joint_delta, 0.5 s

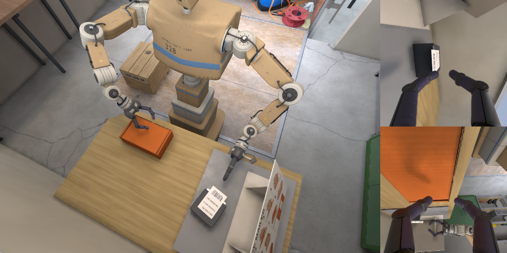R joints 104 12 -113 74 -40 33 -12, 458 -6 990, -7 56 -83, -100 -1 7, 44, tips 0 -31 146, 0 30 146. L joints 68 69 -122 98 53 -22 -104, 539 443 983, 99 -5 -10, 10 0 99, 20, tips 0 19 145, 0 -18 146. Torso joints 518. Base. Camera 741 411 1833, -37 -23 -90, -46 89 -4

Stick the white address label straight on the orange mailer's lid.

R500500500501500500500501t500499501i500500500 L457420519368498512563502t500501501i500499501 B500500500
